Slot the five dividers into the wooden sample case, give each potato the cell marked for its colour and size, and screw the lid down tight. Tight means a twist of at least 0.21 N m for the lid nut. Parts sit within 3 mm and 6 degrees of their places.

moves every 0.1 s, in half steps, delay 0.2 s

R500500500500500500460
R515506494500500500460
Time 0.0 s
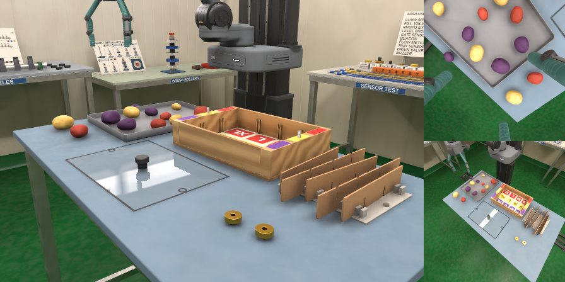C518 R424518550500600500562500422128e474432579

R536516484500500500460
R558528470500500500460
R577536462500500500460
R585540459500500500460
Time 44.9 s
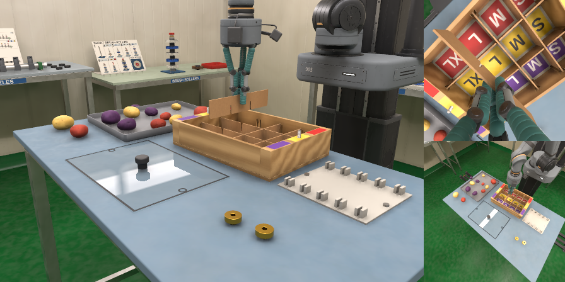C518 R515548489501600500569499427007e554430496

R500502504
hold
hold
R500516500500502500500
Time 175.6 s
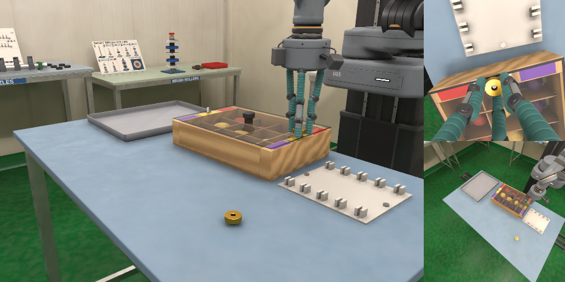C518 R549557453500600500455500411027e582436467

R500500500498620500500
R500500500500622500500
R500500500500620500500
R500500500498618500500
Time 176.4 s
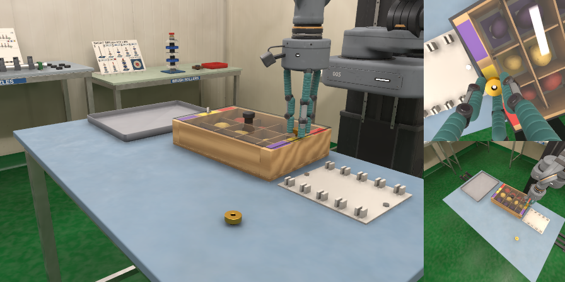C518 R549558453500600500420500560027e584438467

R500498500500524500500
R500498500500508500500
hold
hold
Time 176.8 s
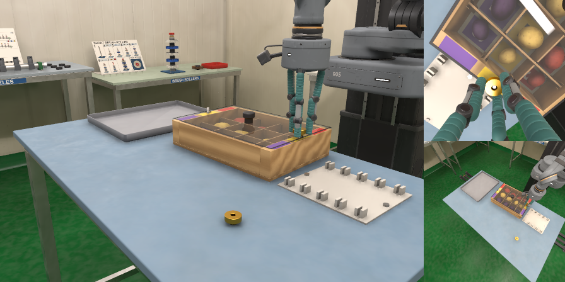C518 R549558453500600500442500581027e585438467

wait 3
R502496500
hold
hold
R502496500500484500514
R502496500500464500509
R502498500500436500500
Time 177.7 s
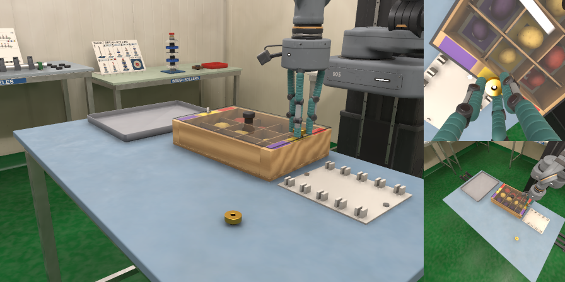C518 R549558453500600500442500582027e585438467

R500500500500414500500
R500502500500396500500
R500502500500386500500
R500500500500382500500
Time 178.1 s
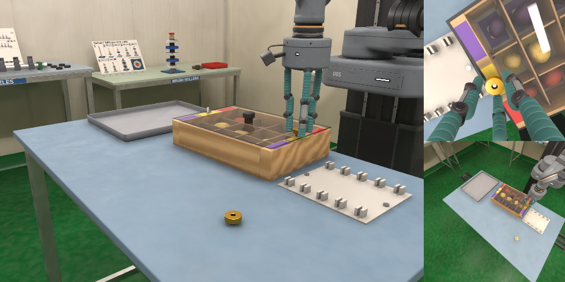C518 R549557453500600500413500549036e584437467

R500500500500380500500
R498500500500380500500
R500500500500380500500e498502500
R500500500500380500500
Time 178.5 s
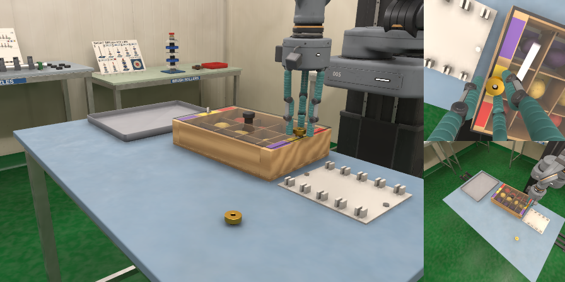C518 R549557453500600500406500465036e583437467

R502500500500380500500
R500500502500380500500
R498500500500378500500
R500500500500380500500
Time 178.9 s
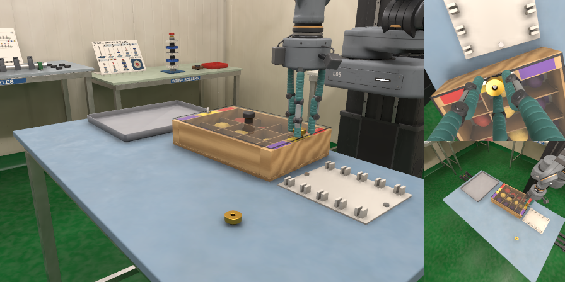C518 R549557453500600500468500405036e583436467

R500500500500380500500
R500500500500380500500
R500500500500380500500
R500500500500382500500e500500500
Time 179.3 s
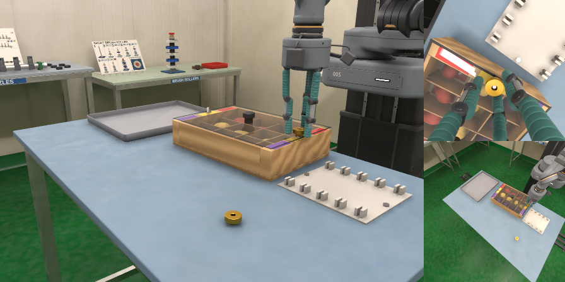C518 R549557453500600500555500416036e581435467

R500500500500380500500
R502500500500380500500
R500500500500380500500
R498500500500380502500
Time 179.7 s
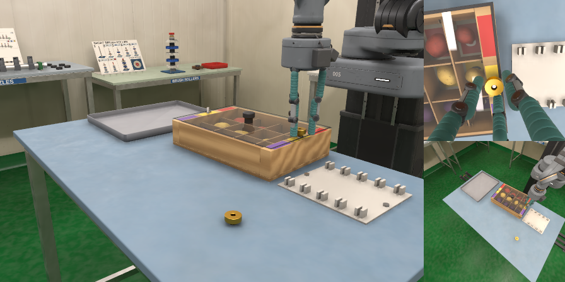C518 R549557453500600500600500491037e580435467

R500500500500382502500
R500500500500390500500
R500500500502402500500
R498500500500428500500
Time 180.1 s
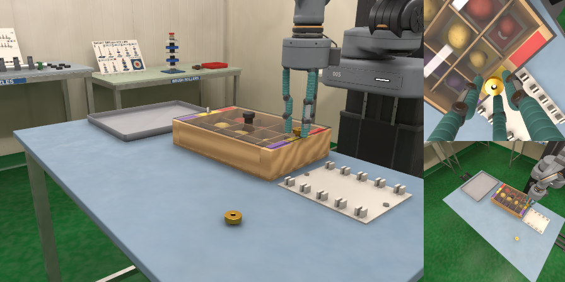C518 R549557453500600499570501572036e579433467

R500500500500456500463
R500500500500492500500
R500500500500526500500
R500500500500562500500
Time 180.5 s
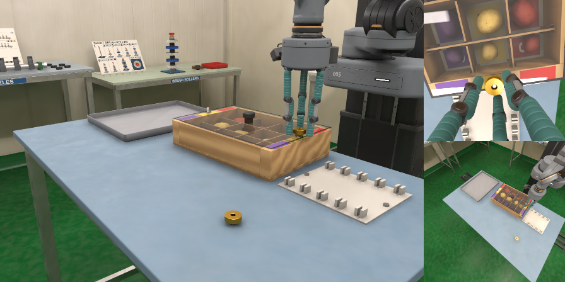C518 R549557453500600500522500598036e577433467

R502500500500588500500
R502500500500604500500
R502500500500614498500
R502500500498620498500e510510501
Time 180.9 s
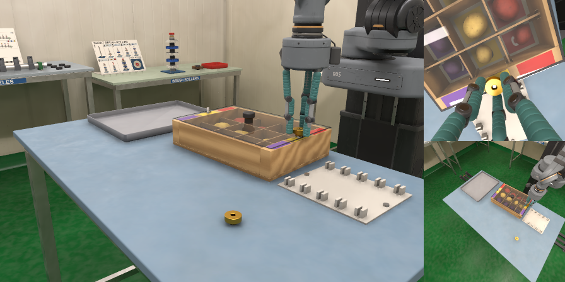C518 R549557453500600500558500582029e578433467

R502500500498622500500
R502500500500620500500
R502500500500620500500
R502500500498620500500
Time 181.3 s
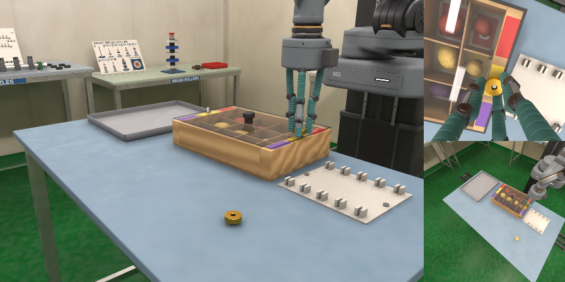C518 R549557454500600500600500508028e580435467

R502500500498620500500
R502500500498620500500
R502500500498620498500
R502500500498620498500
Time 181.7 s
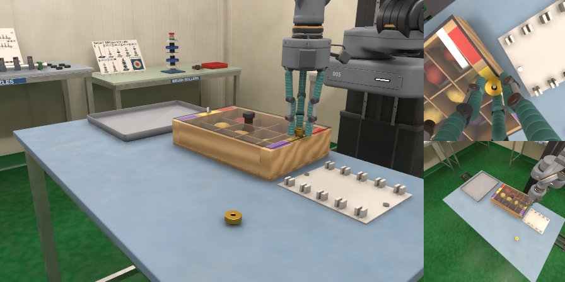C518 R549557453500600500569500427028e581435467

R502500500500620500500
R502500500500620500500
R502500500498620500500e506508503
R502500500498620500500
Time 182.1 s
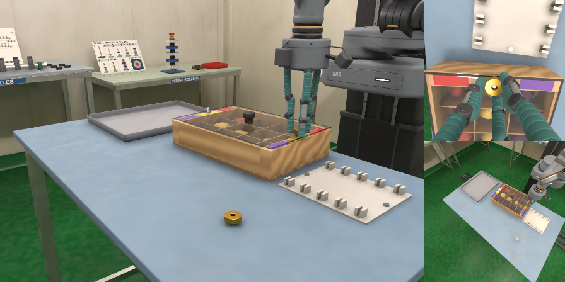C518 R549557453500600500486500401028e582436467

R502500500498620500500
R502500500500620498500
R502500500500620498500
R502500500498622500500
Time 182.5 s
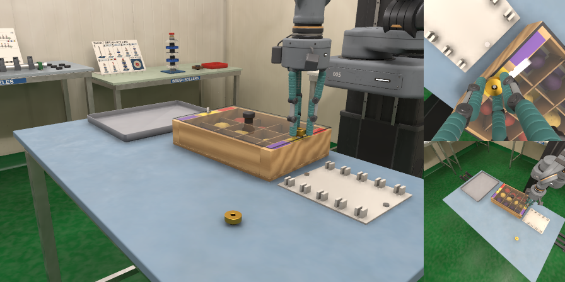C518 R549557453500600500414500449028e583437467

R502500500498620500500
R502500500500610498500
R502500500500598498500e506508501
R502500500500574498500
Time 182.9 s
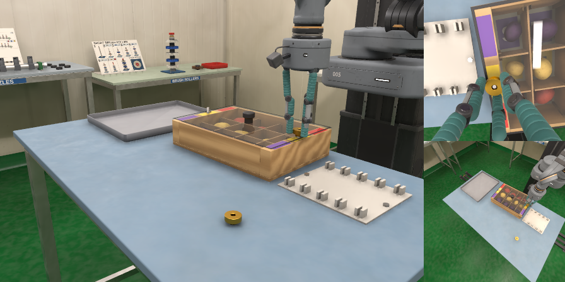C518 R549557453499600500406500535028e584437467

R502500500500548500500
R502500500500524500500
hold
hold
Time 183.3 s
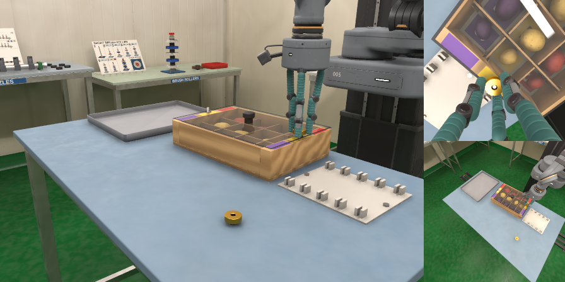C518 R549557453500600500440500580028e585438467

R502500500500484500514
R502500500500464500509
R502500500500436500500
R498500500500412500500
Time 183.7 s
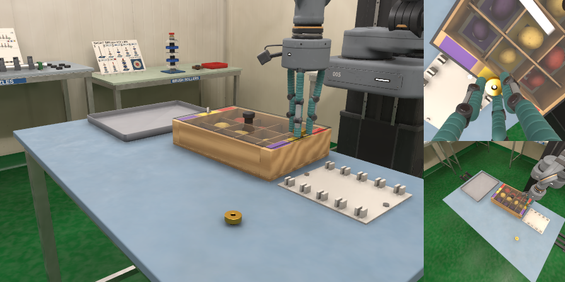C518 R549557453500600500439500580028e585438467

R498500500500394500500
R498500500500386500500
R500500500500382500500
R500500500500380500500
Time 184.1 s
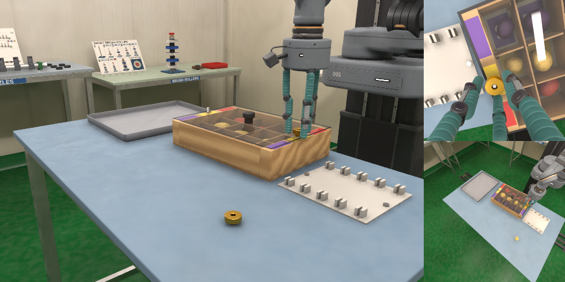C518 R549558454500600500405500531037e584437467

R500500500500378500500
R500500500500380500500
R500500500500380500500e498500500
R500500500500380500500
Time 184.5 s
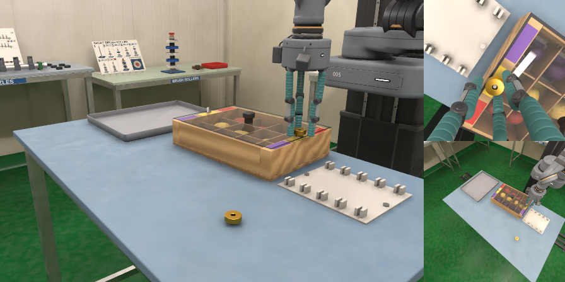C518 R549557453500600500416500445037e583437467

R500500500500380500500
R498500500500380500500
R500500500500380500500
R500500500500380500500
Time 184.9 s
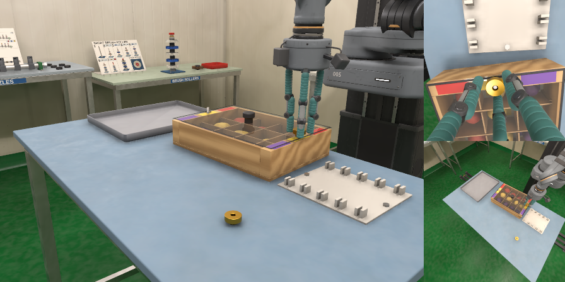C518 R549557453500600500490500400037e582436467

R500500500500380500500
R500500500500380500500e498500500
R500500500500380500500
R502500500500380500500
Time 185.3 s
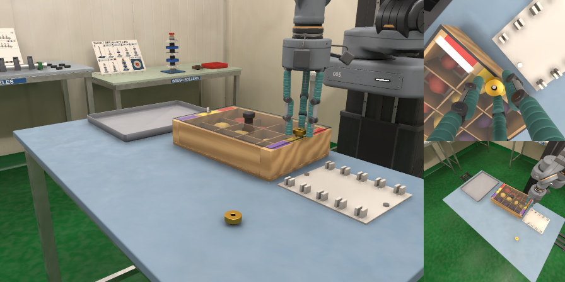C518 R549557453500600500572500430037e581435467

R500500500500380500500
R498502500502380500500
R498500500500380502500
R502500500500382500500
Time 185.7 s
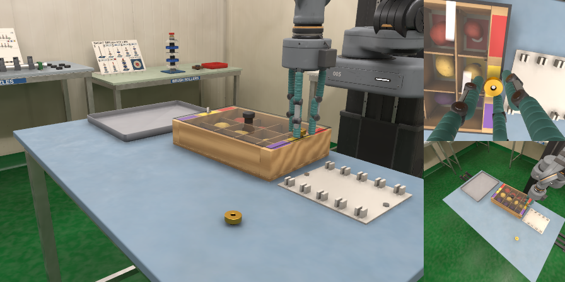C518 R549557453500600500599500513037e580434467

R500500500500390500500
R500500500500402500500
R500500500500426500500e502498502
R500500500500454500463
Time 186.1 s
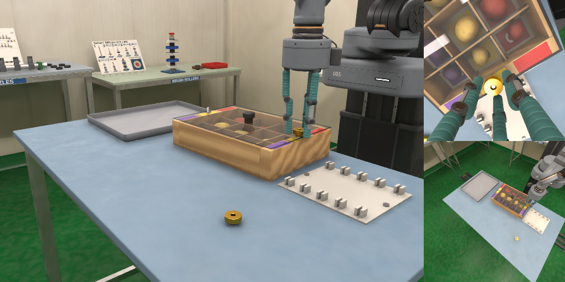C518 R549557453500600500555500584037e578433466

R500500500500492500500
R500500500500526500500
R500500500500560500500
R500500500500588500500
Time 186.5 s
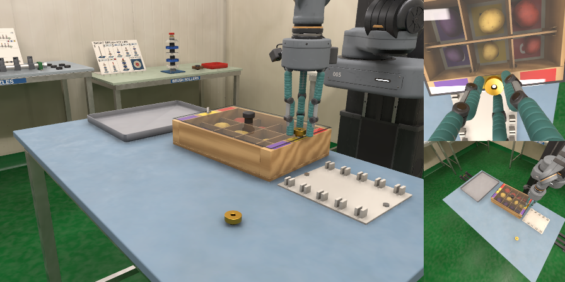C518 R549557453500600500522500598031e578433467

R500500500500606500500
R500500500500614500500
R500500500500620498500
R502500500498620498500
